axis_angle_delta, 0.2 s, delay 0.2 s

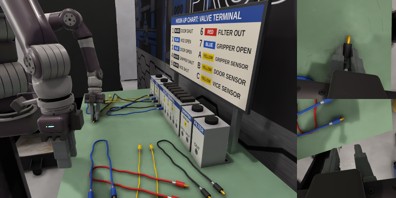R 249 -432 164, 0 0 -100, -18 -98 0, 30. L 293 86 17, -9 -38 -92, -97 25 -1, 15. Base. Camera 345 -841 448, 23 91 -35, 97 -25 -1

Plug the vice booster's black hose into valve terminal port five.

right position: -0.1 0.0 0.0
left position: 2.0 -0.9 6.4; rotation: 0.74 -0.14 0.65 13.9; gripper: 0.0
base: 0.0 0.0 0.0
